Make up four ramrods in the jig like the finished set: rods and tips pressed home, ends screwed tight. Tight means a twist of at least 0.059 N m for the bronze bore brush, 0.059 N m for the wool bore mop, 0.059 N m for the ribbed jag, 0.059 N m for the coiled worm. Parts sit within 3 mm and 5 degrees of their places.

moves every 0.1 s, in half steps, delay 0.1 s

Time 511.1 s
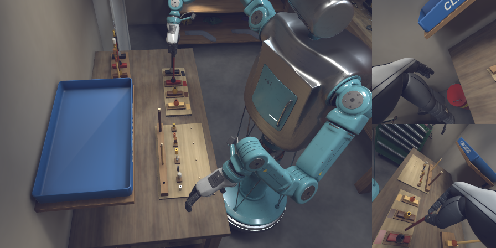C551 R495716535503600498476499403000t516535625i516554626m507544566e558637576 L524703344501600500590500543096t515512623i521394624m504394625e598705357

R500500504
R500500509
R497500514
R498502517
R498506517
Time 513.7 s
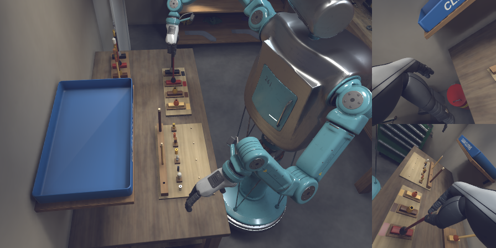C551 R495721541503600498476499403000t516535625i516554626m507544566e557639576 L524703344501600500590500543096t515512623i521394624m504394625e598705357

R500516504t500506498
R500514500
R500512500
R500510500
R500508500
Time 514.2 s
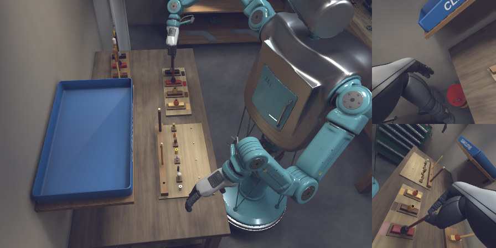C551 R495725542502600495476496403000t516536624i516554626m507544566e556642576 L524703344501600500590500543096t515512623i521394624m504394625e598705357

R500508500
R500510500
R500510500
R500512500
R500512500
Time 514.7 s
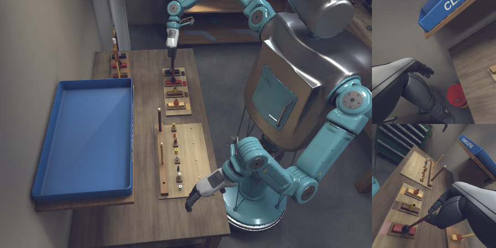C551 R495727542503600495476496403000t516536624i516554626m507544566e555643576 L524703344501600500590500543096t515512623i521394624m504394625e598705357

R500510500
R500506500
R500504500
R500504500
hold
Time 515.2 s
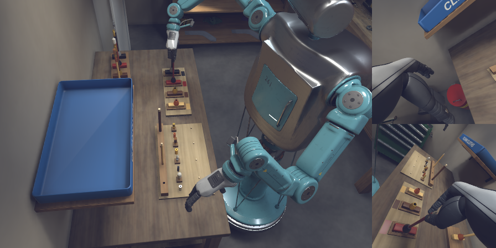C551 R495729542503600495476496403000t516536624i516554626m507544566e555644576 L524703344501600500590500543096t515512623i521394624m504394625e598705357

hold
Rt501504499i501496499
Rt500501500i500499500
Rt500499500i500501500
Rt500499500
Rt500498500i500502500
Rt500497500i499503500
Rt500494500i499507500m500500501
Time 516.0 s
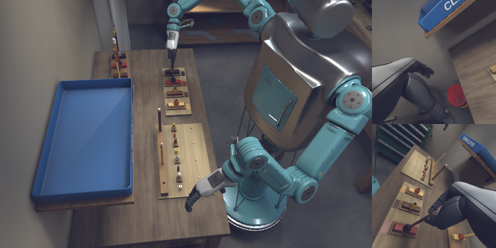C551 R495730542503600495476496403001t515534624i516556626m507544566e554644576 L524703344501600500590500543096t515512623i521394624m504394625e598705357

Rt500489500i499512500m500501503
Rt500488500i499514500m500501504
Rt500493500m500501504
hold
Rm499500502
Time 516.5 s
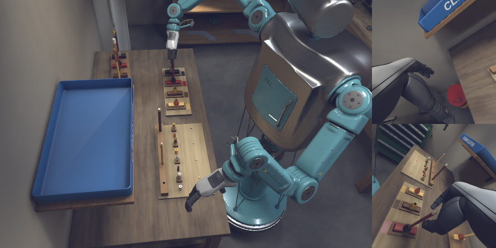C551 R495730542503600495476496403022t515522624i515572626m507545571e554644576 L524703344501600500590500543096t515512623i521394624m504394625e598705357

hold
Rm500500502
hold
Rm500499501
Rm500499501
hold
R500498500m500499501
R500496500
R500492500
R500478500
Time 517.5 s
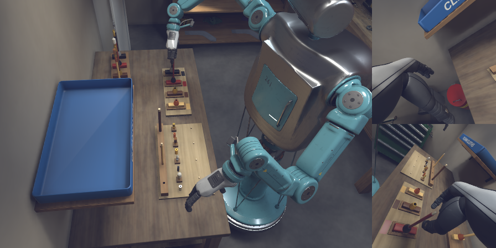C551 R495729542503600495476496403021t515521624i515572626m506543574e555644576 L524703344501600500590500543096t515512623i521394624m504394625e598705357

R501464503
R503458513
R505458525
R507474530
R505492530
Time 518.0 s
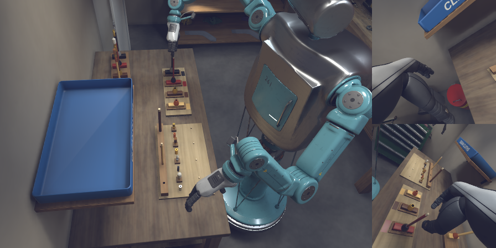C551 R495720545502600496476496403021t515521624i515572626m506543574e558639576 L524703344501600500590500543096t515512623i521394624m504394625e598705357

R503500517
hold
hold
R500506500
R499514502
R499514502
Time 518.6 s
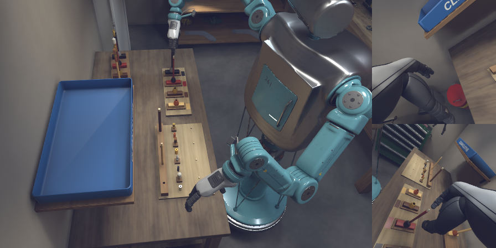C551 R496720548503600495476496403021t515521624i515572626m506543574e559639576 L524703344501600500590500543096t515512623i521394624m504394625e598705357

R500512500
R501510498
R501510498
R502512501
R501516503
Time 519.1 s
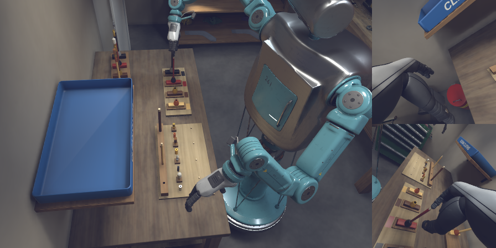C551 R496723548502600495476496403021t515521624i515572626m506543574e558640576 L524703344501600500590500543096t515512623i521394624m504394625e598705357

R501520503i500501500
R503522504
R504526506i500502500
R504530506
R504532506
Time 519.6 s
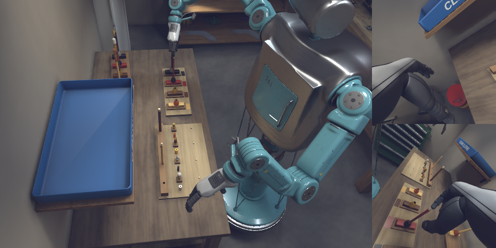C551 R496723548501600494476494403020t515521624i515570625m506543574e558641576 L525703344500600500590500543096t515512623i521394624m504394625e598705357

R504532506i500503501
R504532506i500503502
Ri500503502
Ri500503502
Ri500504502
R504530506i500504503
R503520504
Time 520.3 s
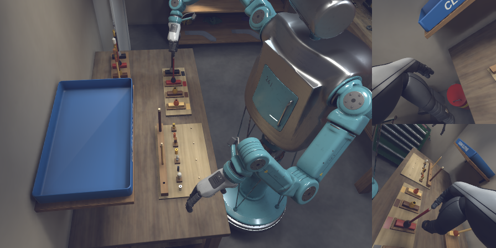C551 R496723548501600492476493403021t515521624i515571624m506543574e558641576 L525703343500600500590500543096t515512623i521394624m504394625e598705357

R502508501
R500498500
R499486497
R500468491
R498458477503502499500i500498499
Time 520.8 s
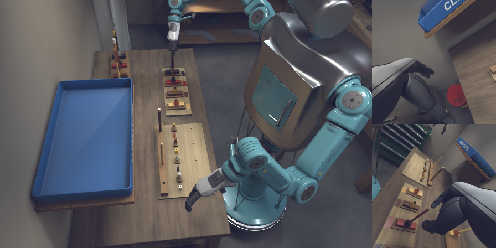C551 R496722548502600495476495403023t515521624i515575627m506543574e558640576 L524703344501600500590499543096t515512623i521394624m504394625e597705357

R491472446502506501500
R486492417502508501500i500498499
R485502401500508500500i500499499
R484504398500508500500
R484506398502508501500
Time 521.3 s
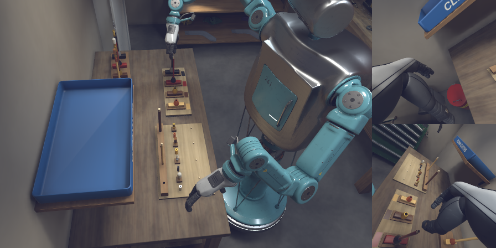C551 R493716532502600496471497404021t515521624i515572626m506543574e557638576 L524703344501600500590500543096t515512623i521394624m504394625e597705357

R484506398502508501500
R485506396500508500500
R487506397500510500500
R486506399502510501500
R483506400501510503500
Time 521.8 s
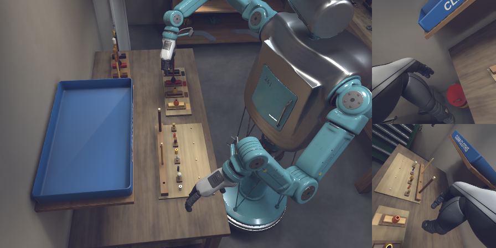C551 R489718504502600498465498407021t515521624i516572625m506543574e547651573 L524703344501600500590500543096t515512623i521394624m504394625e597705357

R481506399501510503500
R483506400502508501500
R484506398502508501500
R484506398501508503500e449558423
R485506401501508503500
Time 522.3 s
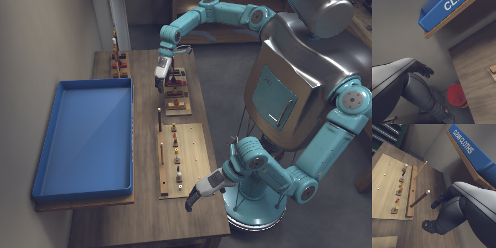C551 R485719477501600499457500410021t515521624i516572625m506543574e534675559 L524703344501600500590500543096t515512623i521394624m504394625e597705357

R486508408502508501500
R491516433502506501500
R495522462
R498516486499502502500
R500508496
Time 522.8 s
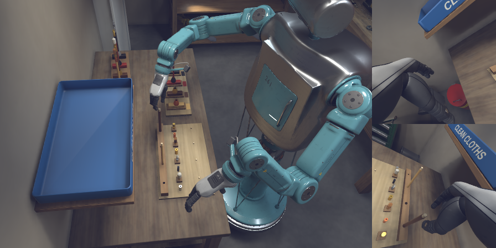C551 R482723457500600501452501412021t515521624i516572625m506543574e525685541 L524703344501600500590499543096t515512623i521394624m504394625e598704357

R500502500
hold
hold
hold
R500518500t500505500i500496500
R500534500
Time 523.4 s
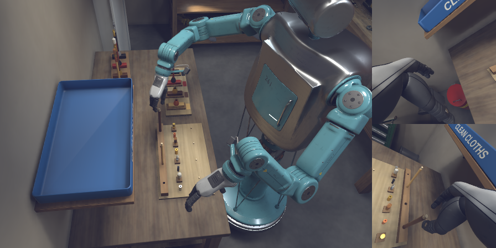C551 R482724456500600500452500413021t515521624i516572625m506543574e525686541 L524703344501600500590500543096t515512623i521394624m504394625e598704357

R502540501t500505500i500496500
R500534500t500504500i500495500
R500524500t500504500
R500514500t500504500i500495500
Rt500504500i500495500
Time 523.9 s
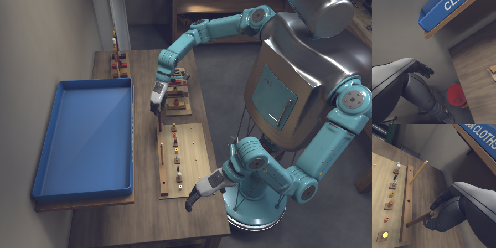C551 R482732456500600500452500413011t515528624i516565625m506543574e527689541 L524703344501600500590500543096t515512623i521394624m504394625e598704357

Rt500504500i500495500
Rt499504500i500495500
Rt499505500i500495500
Rt500505500i501495500
Rt501503499i501496499
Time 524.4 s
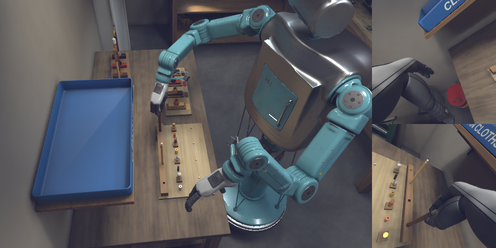C551 R482733456500600500452500413002t515534625i516559626m506543574e527689541 L524703344501600500590500543096t515512623i521394624m504394625e598704357

Rt502509496i502490496m500500498
Rt502516494i503484493m500500497
Rt502518493i503483493m500500497
Rm500500497
R500494500m500500497
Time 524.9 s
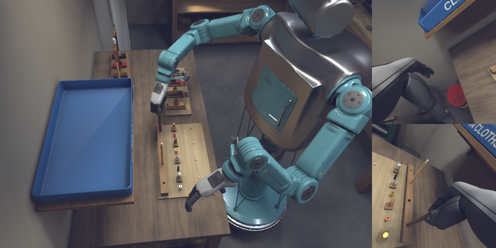C551 R482733456500600500452500413000t515535624i518556625m506543571e527689541 L524703344501600500590500543096t515512623i521394624m504394625e598704357

R500488500t501512497i500489496m500500497
R500478500t501507498i499493498m500500497
R500472500m500500497
R499470502m500500497
R499476502m500500497
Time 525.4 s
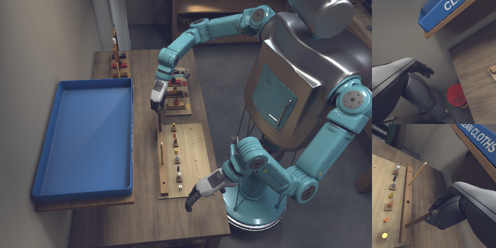C551 R482729456500600500452500413000t515535624i516557626m506543567e526687541 L524703344501600500590500543096t515512623i521394624m504394625e598704357

R500486500
hold
Rm500501499
R500500500
R502496501
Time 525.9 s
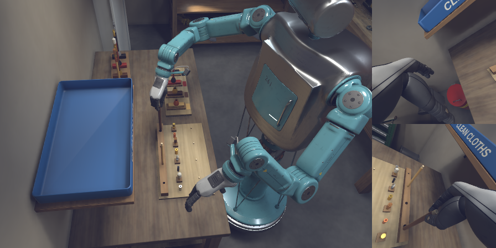C551 R482725456500600500452500413001t515535624i516557626m507544564e526686541 L524703344501600500590500543096t515512623i521394624m504394625e598704357

R511482510500498500500
R521464524500494500500
R537456546500490500500
R545458565500488500500
R539474582501488498500t501508498i501492497m500501499
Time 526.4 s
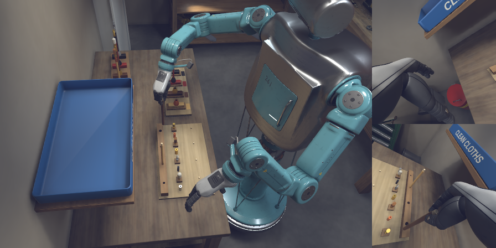C551 R486719461500600500455500411001t515535624i516557626m507544563e528682547 L524703344501600500590499543096t515512623i521394624m504394625e598704357

R528490597501486498500t502510497i502490496
R520498602501486498500t502512496i502488495
R518500603500486500500t502514495i503487495
R518502603498486499500t501509497i501493497
R516502602501486498500t501507498i501493498
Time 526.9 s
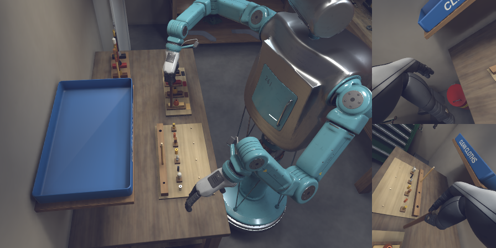C551 R494715487499600500466500406001t516535624i516557625m507546563e541663568 L524703344501600500590500543096t515512623i521394624m504394625e598704357

R512502600501488498500
R510502592500490500500e540426513
R506504572e531460509
R502504550
R500504527
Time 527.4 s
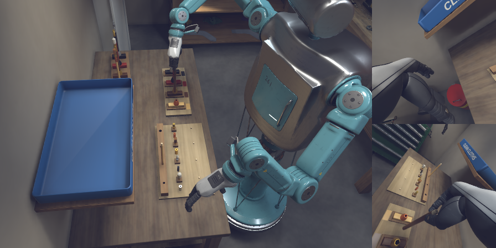C551 R497716511499600500475500403001t516535624i516557625m507545562e553640574 L524703344501600500590499543096t515512623i521394624m504394625e598705357

hold
hold
hold
hold
R501500503
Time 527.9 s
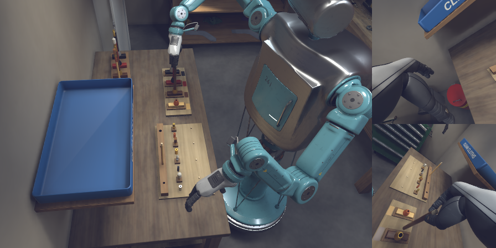C551 R497717515500600500475500403001t516535624i516557625m507545562e554639575 L524703344501600500590500543096t515512623i521394624m504394625e597705357

R501500507
R500500513
R498502517
R497504519
R498506517
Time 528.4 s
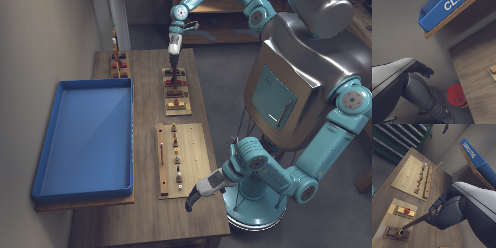C551 R497717518500600500475500403001t516535624i516557625m507545562e555639575 L524703344501600500590500543096t515512623i521394624m504394625e597705357

R499506511
R500506504
hold
R500502500
hold
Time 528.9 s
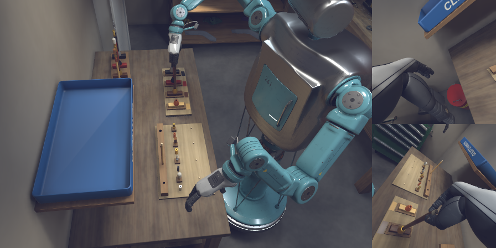C551 R497718520500600500476500403001t516535624i516557625m507545562e555639575 L524703344501600500590500543096t515512623i521394624m504394625e597705357

hold
R500502500
R500504500
R499506502
R499506502
R500508500
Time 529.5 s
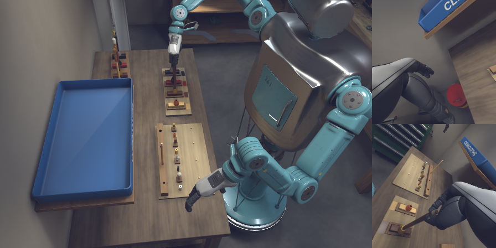C551 R497719520500600500476500403001t516535624i516557625m507545562e555639575 L524703344501600500590500543096t515512623i521394624m504394625e597705357

R501508498
hold
hold
hold
R499506502
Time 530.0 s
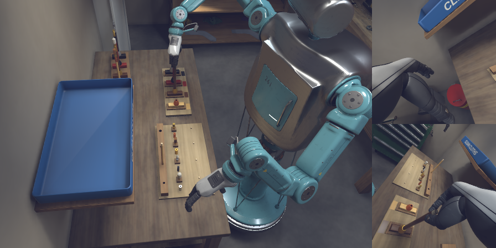C551 R497720520500600500476500403001t516535624i516557625m507545562e555640575 L524703344501600500590500543096t515512623i521394624m504394625e597705357

R498512504499500502500
R498514504498500504500
R498514504
R498514504499500502500
R500514504497500501500
